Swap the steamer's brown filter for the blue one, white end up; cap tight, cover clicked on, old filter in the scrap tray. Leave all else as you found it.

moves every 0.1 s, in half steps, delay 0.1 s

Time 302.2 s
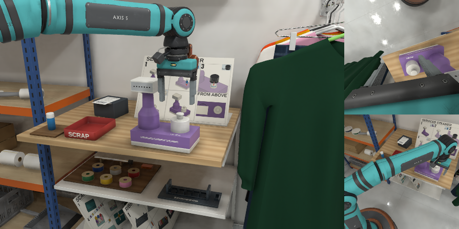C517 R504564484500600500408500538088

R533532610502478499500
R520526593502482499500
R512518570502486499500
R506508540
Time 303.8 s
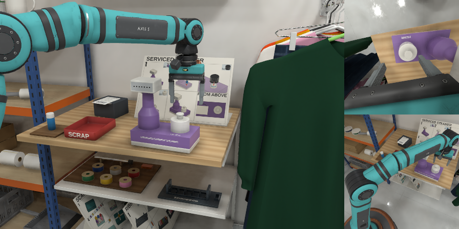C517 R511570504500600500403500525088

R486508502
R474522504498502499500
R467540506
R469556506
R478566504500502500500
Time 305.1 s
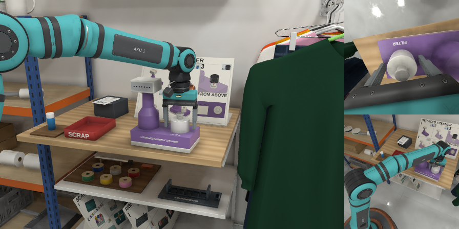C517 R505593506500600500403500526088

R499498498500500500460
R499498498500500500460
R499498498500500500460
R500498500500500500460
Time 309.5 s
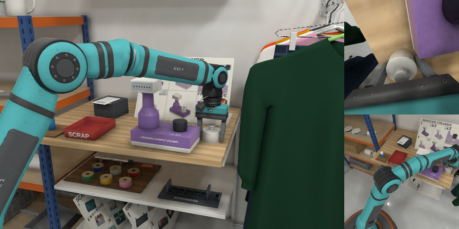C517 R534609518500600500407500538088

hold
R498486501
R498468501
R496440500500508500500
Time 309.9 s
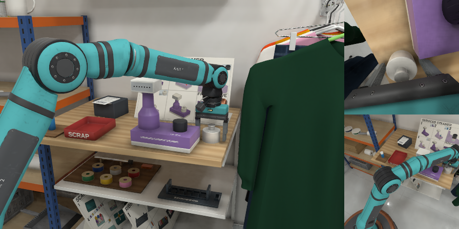C517 R534607518500600500407500538088

R493412499500520500500
R479396496500532500480
R456396489500540500500
R428408478500546500500
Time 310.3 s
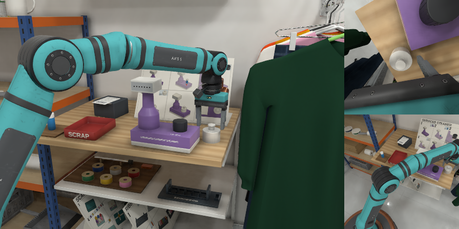C517 R532593517500600500414500551068

R405424468500548500500
R391444458500546500500
R389462450500544500500
R401478449500540500500
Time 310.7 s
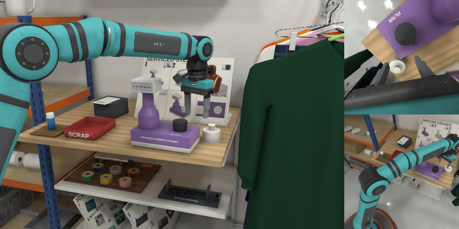C517 R516583511500600500430500571068

R420490458500532500500
R447498469500522500500
R471500482
hold
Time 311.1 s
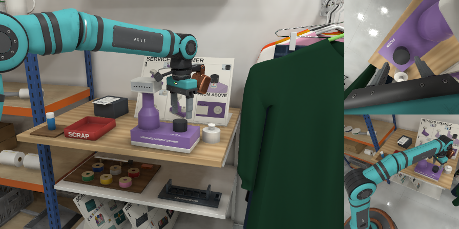C517 R505582506501600500441500581068

hold
hold
hold
R497512500499500502500
R497526500
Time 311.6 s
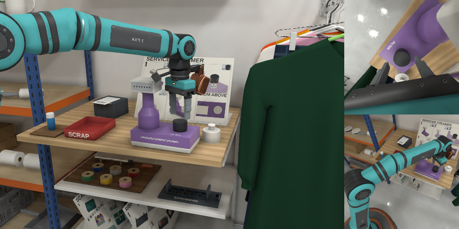C517 R505582505500600500442500581068

R497542500
R498546499
R498542499
R498532499
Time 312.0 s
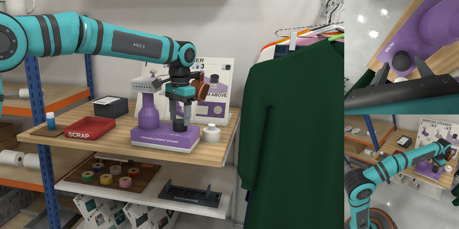C517 R505589506500600500442500581068

R498518499
hold
hold
R498498499500500500460
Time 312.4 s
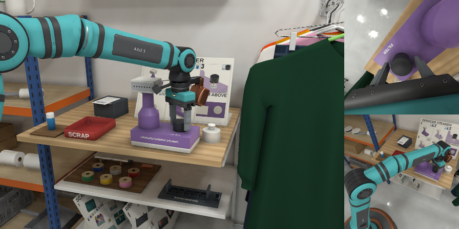C517 R505592506500600500442500581068

R498498499500500500460
R498498499500500500460
R498498499500500500490
R498498499500500500490
R498498499500500500490
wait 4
R498498499500456500500
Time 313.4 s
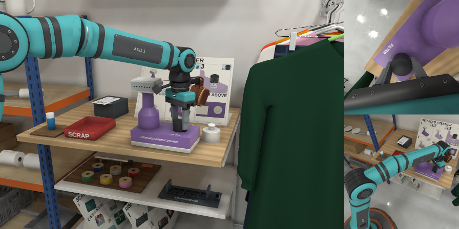C517 R505592506499600500442500581049

R498498499500410500500
R498498499500374500500
R499498499500360500500
R500498500501356502500
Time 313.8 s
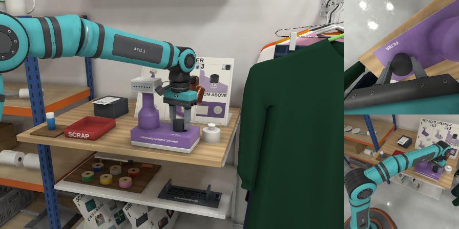C517 R505592506500600499411500546049

R498498501501354502500
R498498500500374502500
R498498500500414502500
R498500500502456500513
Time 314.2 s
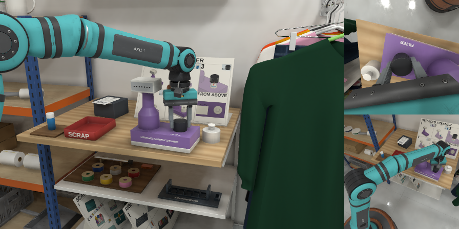C517 R505592506500600499404500472049

R498500499502482501500
hold
hold
R498496499499520502500
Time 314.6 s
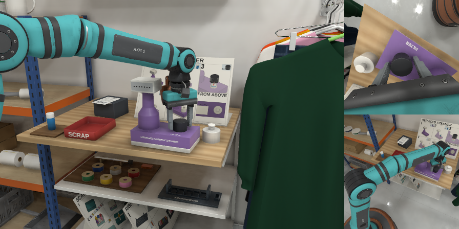C517 R505592506500600500409500460062

R498496499500564500500
R498496499498604499500
R498496499498630499500
R498498500500640500500
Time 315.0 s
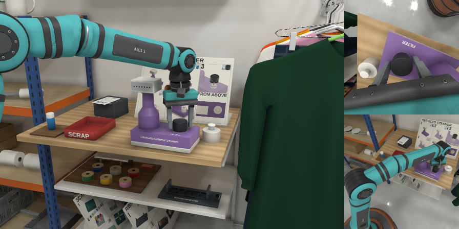C517 R505592506500600499400500495062

R498498498500644498500
R498498499500642498500
R497496499499610498500
R499498498500568500460
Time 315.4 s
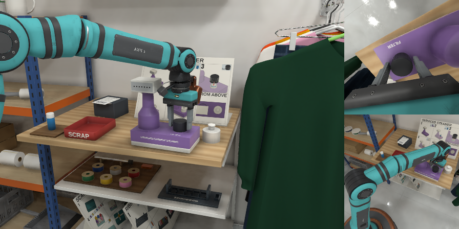C517 R505592506500600499426500567062

R499498499500530500460
R498498499500506500460
R498498499500464500490
R498498499500416500490
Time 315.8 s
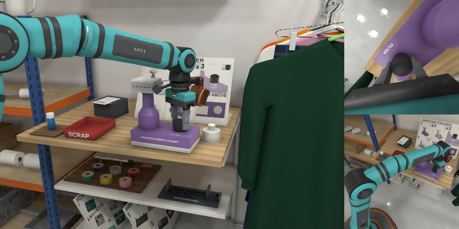C517 R505592506500600499440500580049

R498498499500380500490
R499498499501362501500
R499498498501358502500
R497498499501356502500
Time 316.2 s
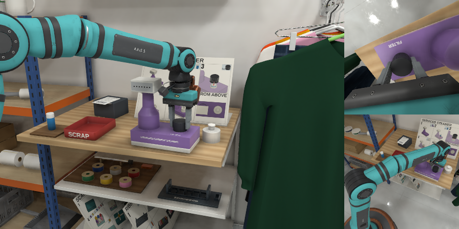C517 R505592506500600499404500529049

R498498498500372502500
R498498500500410502500
R498498500500452502513
hold
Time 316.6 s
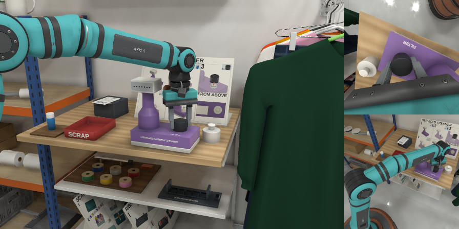C517 R505592506500600499407500464049

hold
R498498499502498501500
R498498499502516501500
R498496499500558500500
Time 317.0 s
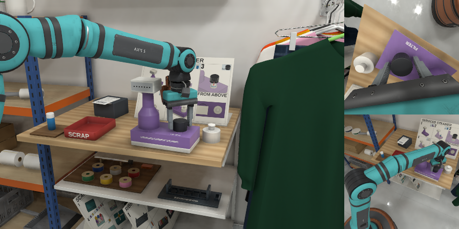C517 R505592506500600500408499460062

R498496499500600500500
R498498499498628499500
R498498498500640498500
R498498498500644498500
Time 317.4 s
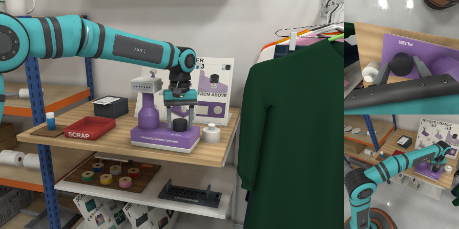C517 R505592506499600499401499512062

R498496498500642498500
R497496499500614500500
R499498498500572500460
R499498499500534500460
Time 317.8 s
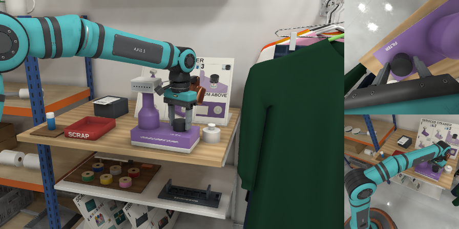C517 R505592506499600500434500575062

R498498499500510500460
R498498499500470500500
R498498499500424500500
R498498499500386500460
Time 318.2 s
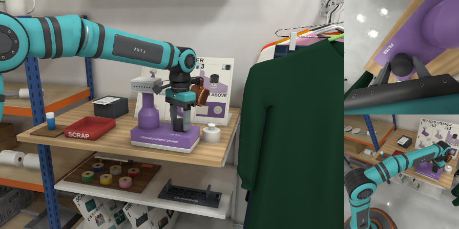C517 R505592506499600500435500576049

R499498499500366500490
R499498498500358500490
R497498499500356500490
R498498500500366500500
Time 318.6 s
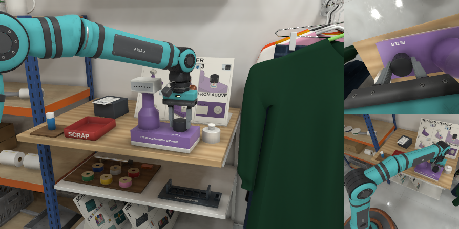C517 R505592506500600499401500512049

R498498500500404500500
hold
hold
hold
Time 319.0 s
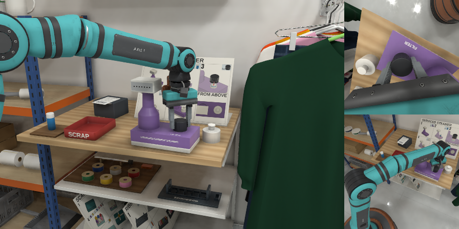C517 R505592506500600499407500463049

hold
R498498499502500501513
hold
hold
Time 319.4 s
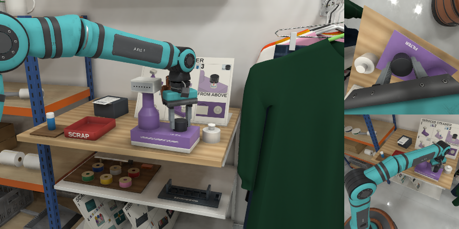C517 R505592506500600500408500461062

R498498499500528500500
R498498499500570500500
R498498499500610500500
R498496499500632500500
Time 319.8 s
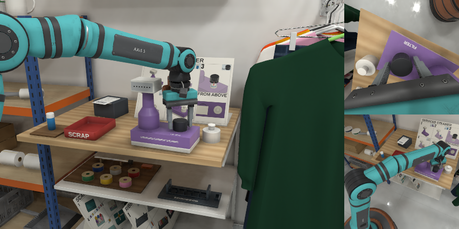C517 R505592506500600500402500482062

R498496498500640500500
R498496498500642498500
R498498499499634498500
R497498499499600498500
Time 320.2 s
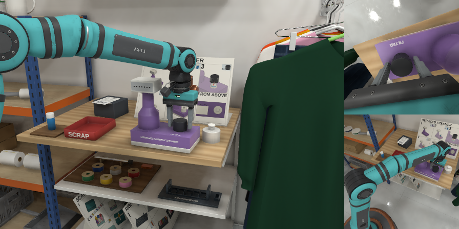C517 R505592506500600500417500556062

R499498498500558500460
R499498499500526500460
R498498499500500500460
R498498499500454500490
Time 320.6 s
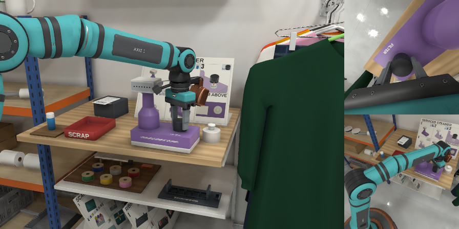C517 R505592506500600500441500581049

R498498499500408500490
R498498499500374500490
R499498499500360500500
R499498498500358500500
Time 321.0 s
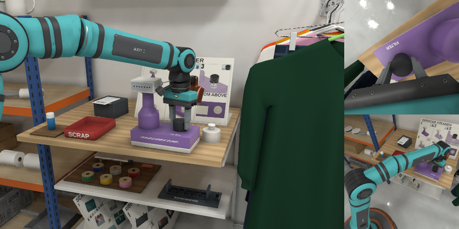C517 R505592506500600500410500543049

R498498501501356502500
R498498500500380502500
R498498500500420500500
R498498500500458500513
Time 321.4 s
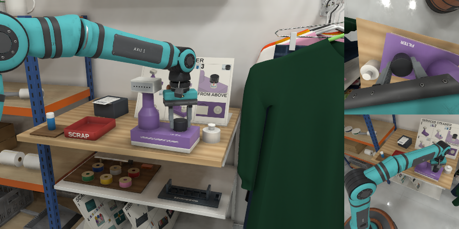C517 R505592506500600500404500471049

hold
hold
hold
R498498499500524500500
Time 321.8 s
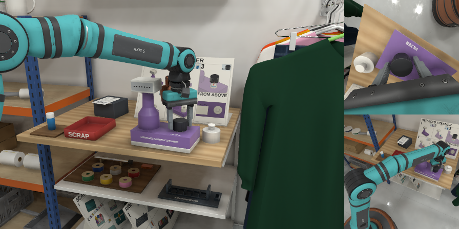C517 R505592506500600500409500459062

R498498499500568500500
R498498499500608500500
R498496499500632500500
R498496498500642500500
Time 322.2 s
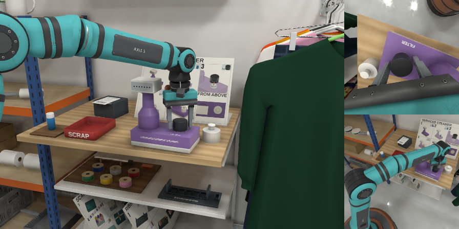C517 R505592506500600499400500497062

R498496498500644500500
R498498499499640498500
R497498499499606498500
R499498498499564498460
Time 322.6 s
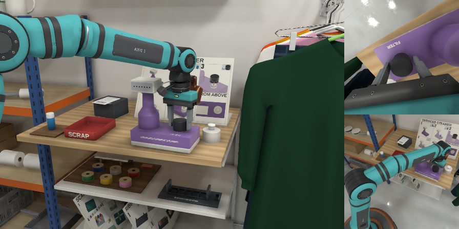C517 R505592506499600500427500569062

R499498499500528500460
R498498499500504500460
R498498499500458500490
R498496499500412500490
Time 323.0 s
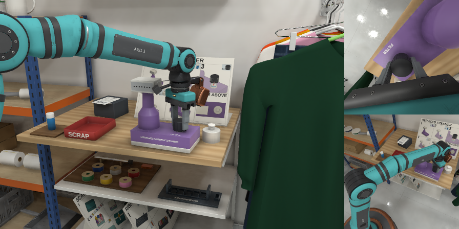C517 R505592506500600499440500580049

R498498499500376500490
R500498500501362501500
R500498500501358502500
R498498501501356502500
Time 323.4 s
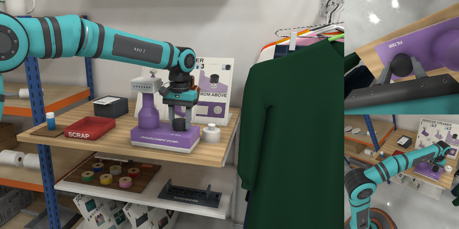C517 R505592506500600499404500527049

R498498500500374502500
R498498500500414502500
R498498500502456502513
hold
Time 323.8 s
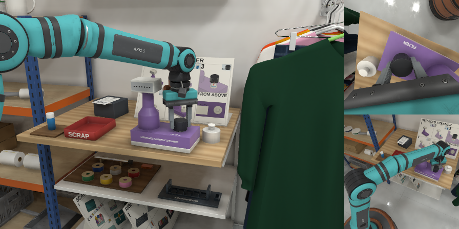C517 R505592506500600499407500464049

hold
R498498499500498500500
R498496499500520500500
R498498499498562499500
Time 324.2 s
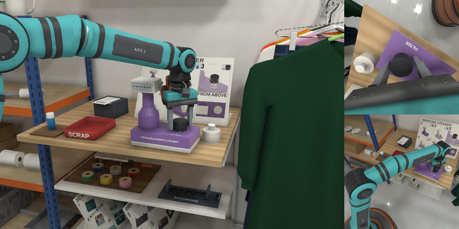C517 R505592506500600500408499460062

R498496499500604500500
R498498499500630500500
R498496498500642498500
R498498498500644498500
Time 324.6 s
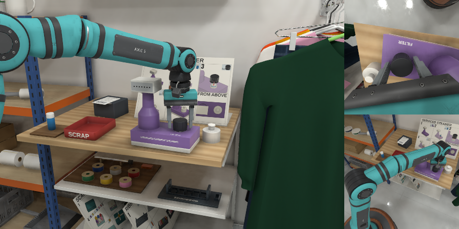C517 R505592506499600500401499514062

R498498499500642498500
R497498499500608500500
R497498500500564500500
hold
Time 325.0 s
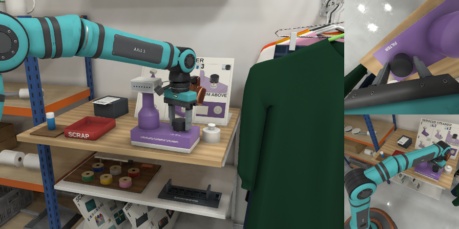C517 R505592506499600500435500576062

hold
hold
hold
R498496499500500500460
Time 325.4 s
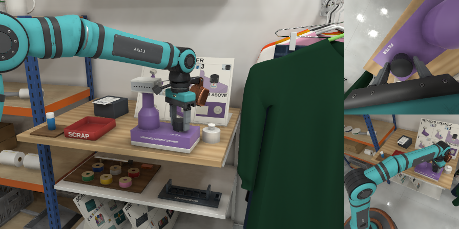C517 R505592506500600500440500580062

R498496499500492500460
R498496499500452500460
R498496499500408500490
R498496499500376500490
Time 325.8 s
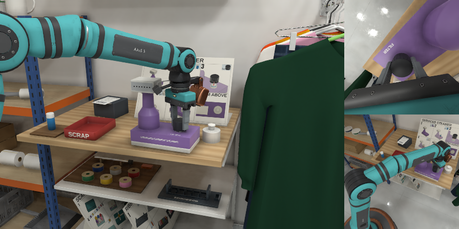C517 R505592506500600500430500572049

R499496498500362500490
R499498498500358500500
R498498501500358500500
R498498500500380500500
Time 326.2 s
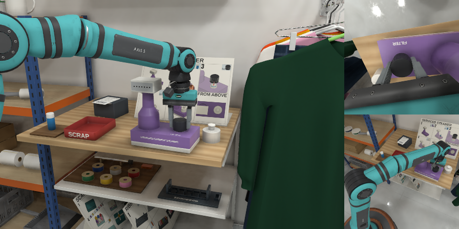C517 R505592506500600500400500504049

R498498500500420500500
R498498500500460500513
hold
hold
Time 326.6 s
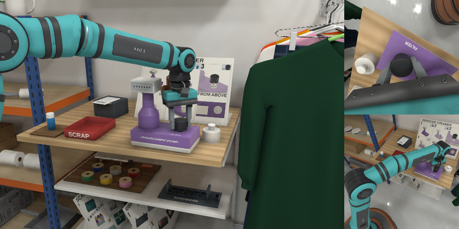C517 R505592506500600499408500461062

hold
R498498499500524500500
R498498499500568500500
R498498499500608500500
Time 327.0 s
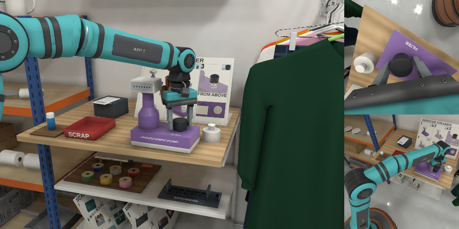C517 R505592506500600499406500466062

R498496499500632500500
R498496498500640500500
R498496498500642498500
R499498498499638498500
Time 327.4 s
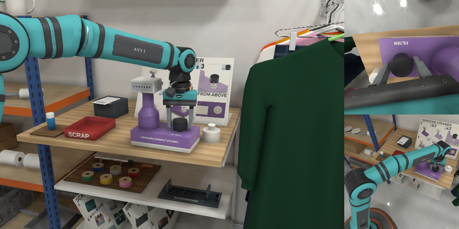C517 R505592506499600499407499536062

R497498499499606498500
R499498498500564500460
R499498499500528500460
R498496499500504500460
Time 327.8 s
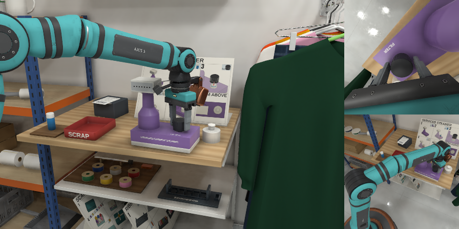C517 R505592506499600499440500580049

R498496499500460500490
R498496499500412500490
R498496499500376500490
R499498499501362501500
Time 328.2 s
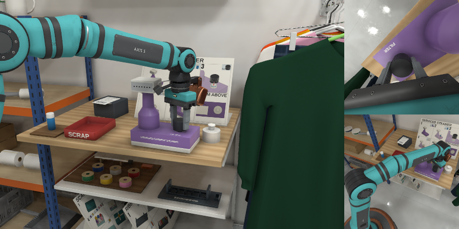C517 R505592506500600499421500562049

R499498498501358502500
R498498501501356502500
R498498500502374502500
R498498500502414502500
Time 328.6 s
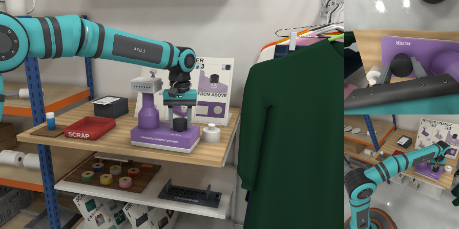C517 R505592506500600499401500487049

R498498500502456500513
hold
hold
R498498499499498502500
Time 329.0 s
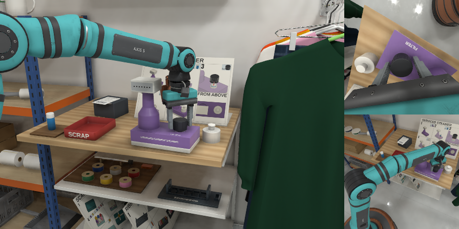C517 R505592506500600500408500460062

R498496499499520502500
R498498499500562500500
R498498499500604500500
R498498499501630498500
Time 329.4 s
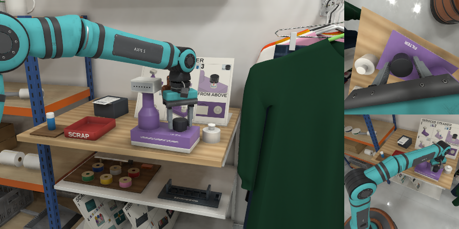C517 R505592506500600500403499477062

R498496498500640500500
R498496498500644498500
R498496499500642498500
R497498499499610498500
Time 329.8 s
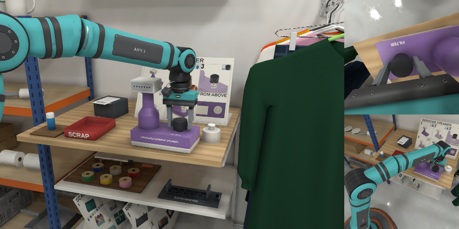C517 R505592506500600500415500552062

R497498500500568500460
R499498499500530500460
R498498499500506500460
R498498499500466500490
